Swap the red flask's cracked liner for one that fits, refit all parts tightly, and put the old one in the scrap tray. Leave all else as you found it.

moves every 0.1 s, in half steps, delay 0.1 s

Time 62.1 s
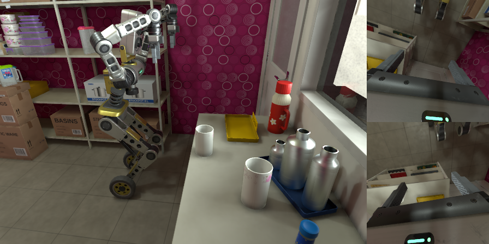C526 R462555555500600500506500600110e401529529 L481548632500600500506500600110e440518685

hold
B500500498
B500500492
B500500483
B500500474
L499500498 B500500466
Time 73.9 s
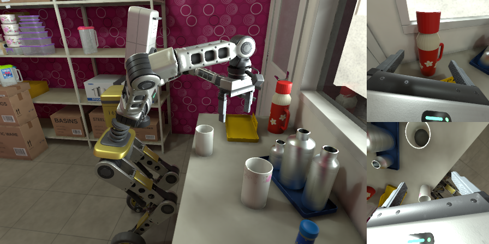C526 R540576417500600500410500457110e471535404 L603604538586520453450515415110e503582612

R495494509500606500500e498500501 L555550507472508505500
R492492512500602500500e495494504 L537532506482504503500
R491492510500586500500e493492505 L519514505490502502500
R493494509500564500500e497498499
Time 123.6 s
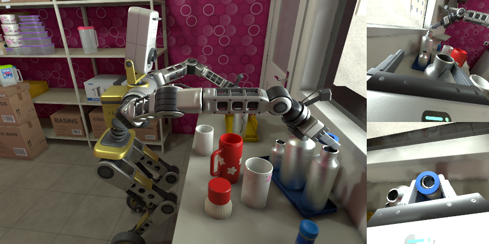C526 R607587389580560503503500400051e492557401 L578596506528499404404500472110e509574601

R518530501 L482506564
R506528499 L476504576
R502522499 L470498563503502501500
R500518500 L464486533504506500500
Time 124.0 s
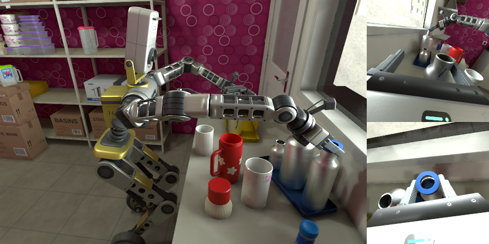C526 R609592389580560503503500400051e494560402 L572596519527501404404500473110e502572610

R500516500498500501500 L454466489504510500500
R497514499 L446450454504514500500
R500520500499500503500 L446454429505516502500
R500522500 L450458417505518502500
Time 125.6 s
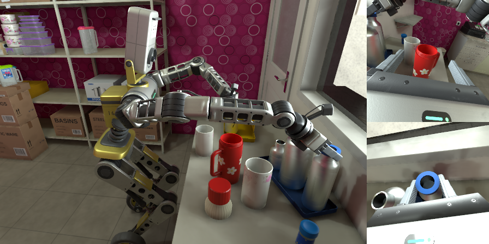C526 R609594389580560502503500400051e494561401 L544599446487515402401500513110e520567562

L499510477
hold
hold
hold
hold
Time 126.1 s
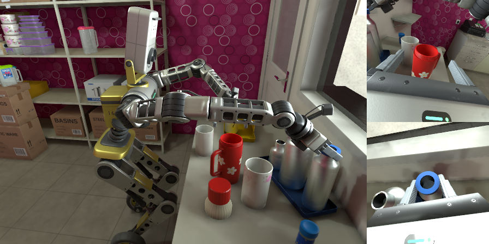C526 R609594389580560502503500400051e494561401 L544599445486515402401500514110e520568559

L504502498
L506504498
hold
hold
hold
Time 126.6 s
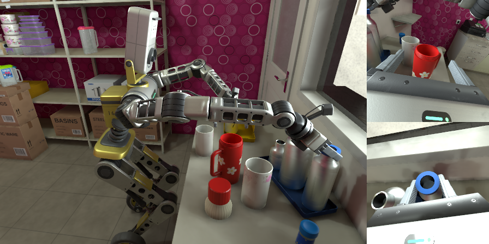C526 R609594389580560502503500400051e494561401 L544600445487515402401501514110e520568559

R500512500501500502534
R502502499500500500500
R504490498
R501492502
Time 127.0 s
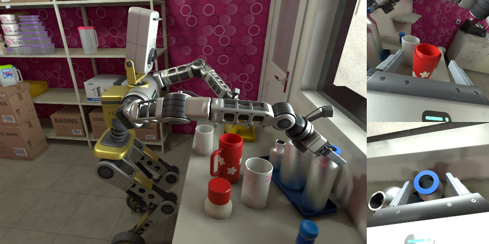C526 R609594389580560502503499400085e494561401 L544600444486515402401500514110e520568559

R498510501499498498500
R498522501501494497500
R497530499501492497500
R498534501501490497500
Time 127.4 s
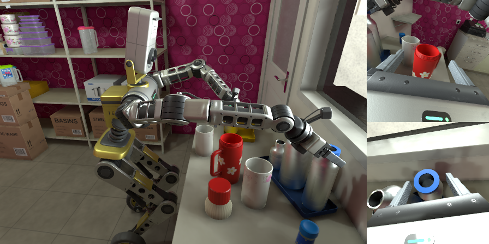C526 R609598389581558505506500400085e493563399 L544600444486515402401500514110e520568559

R498530501501492497500
R498524501499494498500
R498514501
R500506500500498500500
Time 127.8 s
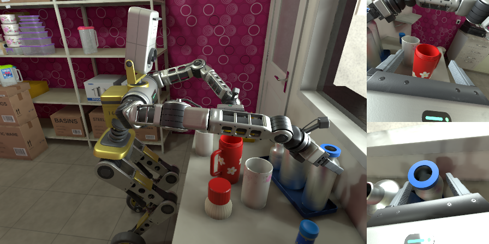C526 R608604389582557509511499401085e493567397 L544600444486515402401500514110e520568559

hold
hold
R500500500500500500460
R500500500500500500460
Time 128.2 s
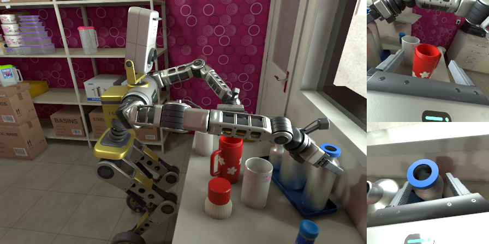C526 R609603389582557509511500401071e493567397 L544600444486515402401500514110e520568559

R500500500500500500460
R500500500500500500490
R500500500500500500490
R500500500500500500490
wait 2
R500498500
R500488500
R500476500
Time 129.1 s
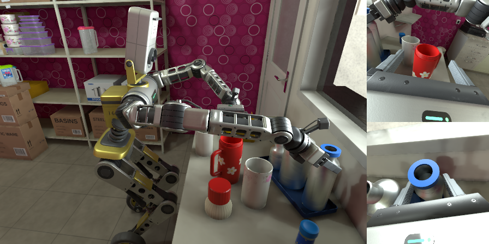C526 R608603389581558509512499401071e493567398 L544600444486515402401500514110e520568559

R499454503e498490501
R496440502501498497500
R482430503501494497500
R469426509499486498500
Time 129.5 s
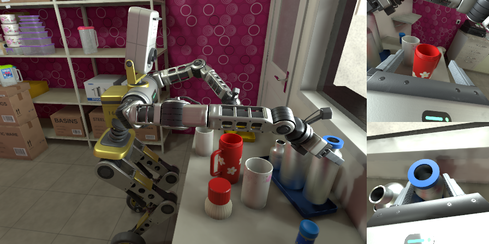C526 R606591390581557512515500401071e492564398 L544600444486515402401500514110e520568559

R453420513500480500500
R443420515502476499500
R436420518501472497500
R432422518499470498500
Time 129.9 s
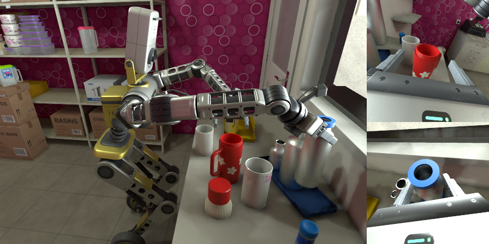C526 R596576393578557524530500405071e483558394 L544600444486515402401500514110e520568559

R429422522500470500500
R428426526502468499500
R425430532501466497500
R422436537499464498500
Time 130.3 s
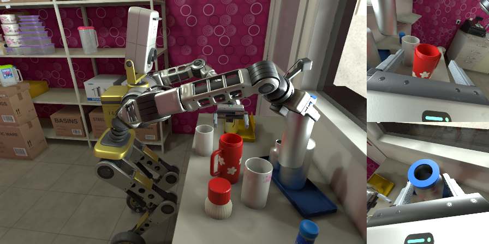C526 R578559399569558544554499416071e476555391 L544600444486515402401500514110e520568559

R418444548500462500500
R418454557502462499500
R418466563502462499500
R418478567500460500500e476512484
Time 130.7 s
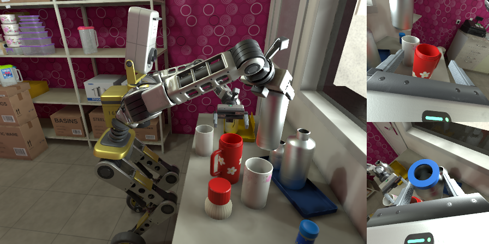C526 R563551409557557559572500431071e470554389 L544600444486515402401500514110e520568559

R420486573500460500500
R424494571500462500500
R432498566502468499500
R445504554502474499500
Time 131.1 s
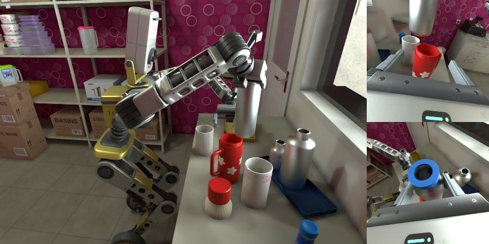C526 R548550424540558572588499452071e465557386 L544600444486515402401500514110e520568559

R463512535500480500500
R478518520500488500500
R491522508
R496520502
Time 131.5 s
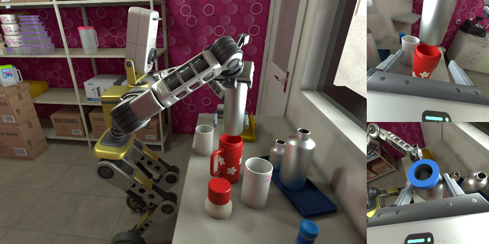C526 R542553429533558575592499461071e463559384 L544600444486515402401500514110e520568559

R500512500
hold
hold
hold
R498504501501500502500
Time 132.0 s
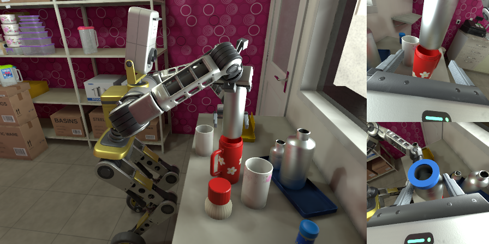C526 R542555429533558575592499461071e462560383 L544600444486515402401500514110e520568559

R497510503
R499516503503498501500
R500518500
R499518498
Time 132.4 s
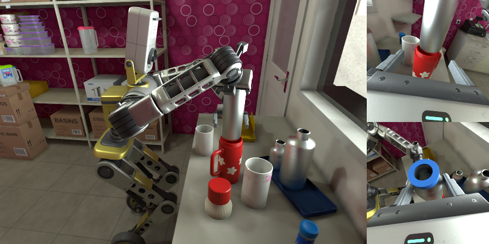C526 R542559429531557576592501462071e462562382 L544600444486515402401500514110e520568559

R497516499
R498514501
R498512501
hold
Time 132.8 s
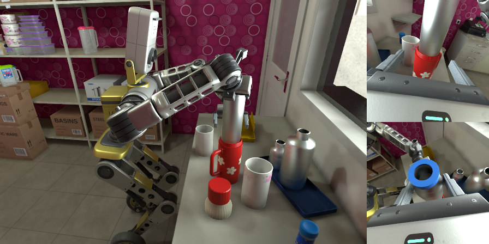C526 R542562429531557576592500461071e461564381 L544600444486515402401500514110e520568559

R500500500
hold
hold
R498508501
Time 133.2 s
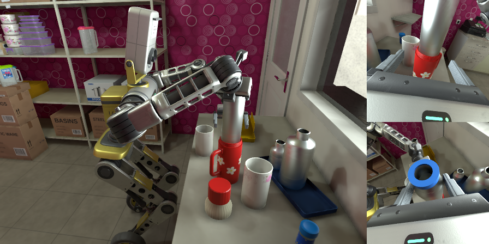C526 R542563429531557576592501461071e461564381 L544600444486515402401500514110e520568559

R498520501
R499536498
R498546496
R497552499
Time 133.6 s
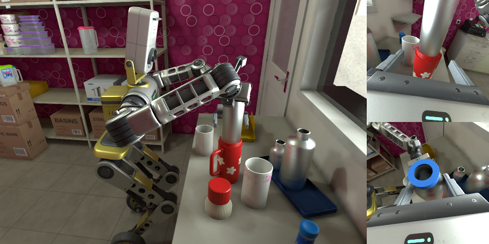C526 R542571429532557576592500461071e459568380 L544600444486515402401500514110e520568559

R497552499
R497552499
R499554498
R499558498
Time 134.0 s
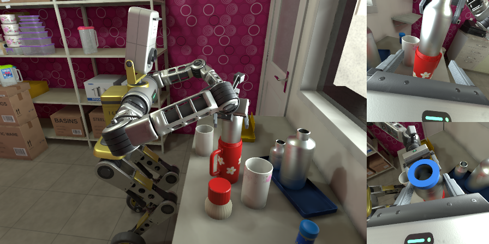C526 R542583429532557576592500461071e456573378 L544600444486515402401500514110e520568559

R499562498
R497562499
R497560499
R498546501
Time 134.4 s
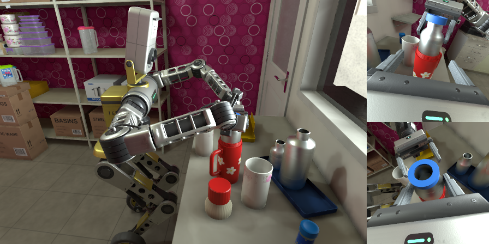C526 R542597429532557576592500461071e454578377 L544600444486515402401500514110e520568559

R498532501
R498520501
R499514498
hold
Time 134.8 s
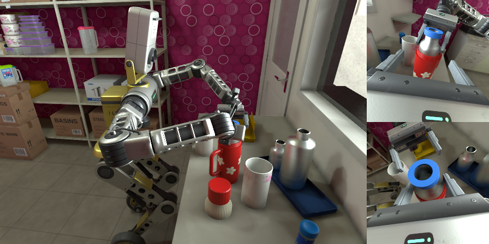C526 R542601429532557576592500461071e453579377 L544600444486515402401500514110e520568559

hold
R498502501500500500533
R498500501
hold
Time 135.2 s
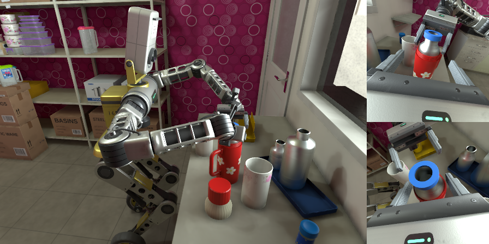C526 R541601429532557576592500461104e453580377 L544600444486515402401500514110e520568559

R500496500
R500484500
R500464500 L500502500
R500440500e510488502 L499510492
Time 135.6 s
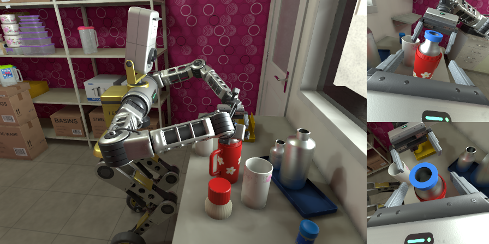C526 R541596429532557576592500461104e454579377 L544600444487515402401500514110e520568559

R500426500 L496522480
R498436496499500503500 L493534464501502502500
R496452491493498503500 L491544454
R489488470481498506500 L489550448
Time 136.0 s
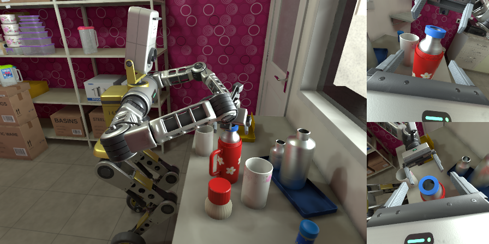C526 R541584428530559575592501462104e456574378 L543607438485516402401499515110e521573552

R483520451468498511500 L490546446
R478544433459498515500 L492534445
R472554425452498516500 L492522449
R471560421451496517500 L494510459
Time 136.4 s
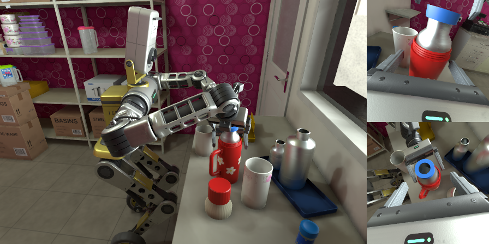C526 R536592415523580556593499463104e456572378 L541614426485515402401500515110e519580541

R470562419450496519500 L496506469
R472564418450496519500 L499502483
R471562421450496519500
R473560427453496518500
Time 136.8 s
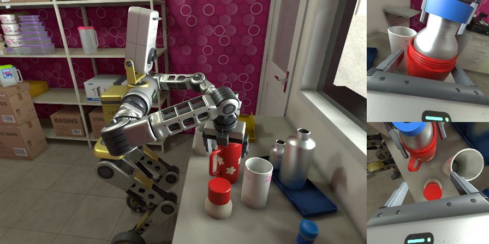C526 R529607396507598519594500467104e456572378 L540615422485516402401499515110e518582537

R476558434459498515500
R482548451470498511500e498518496
R490534472483498507500
R495518489493500503500
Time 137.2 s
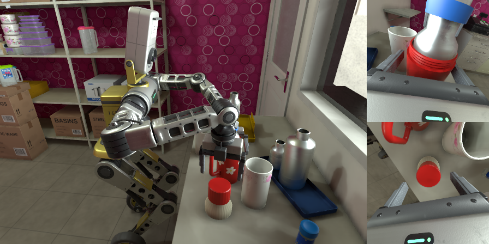C526 R526616387500600501595501468104e456574378 L540615422486516402401499515110e518582537

R499506498
R500500500500500500500
R500500500
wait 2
L498500501
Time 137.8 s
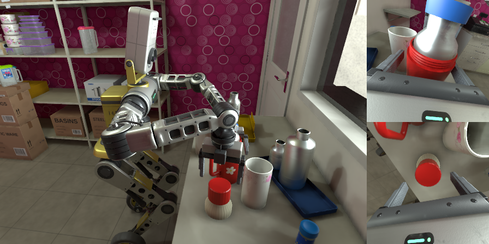C526 R526616387499600500595501468104e456575378 L540615422486516402401500515110e518582537

hold
hold
hold
R502518499 L500500500500500500460
R502540499 L500500500500500500460
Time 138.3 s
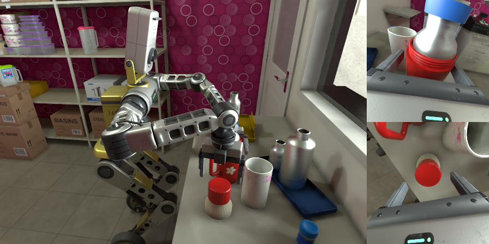C526 R526617387500600500595500468104e456575378 L540615422486516402401500515095e518582537

R502566499 L500500500500500500460
R500578500499500498500 L500500500500500500490
R500568500 L500500500500500500490
R500546500 L500500500500500500490
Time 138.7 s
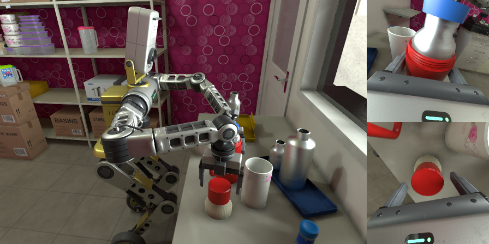C526 R526630387500600500595500468104e455578377 L540615422485516402401500515088e518582537

R500522500
R500508500
hold
hold
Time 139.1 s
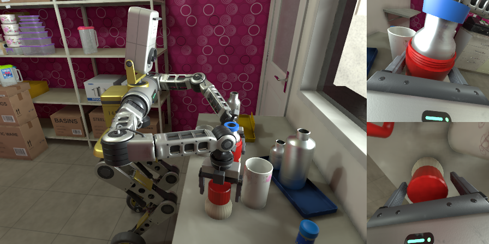C526 R526635387500600500595500468104e455579377 L540615422485516402401500515088e518582537

hold
R500498500
hold
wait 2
R500500500500500500460
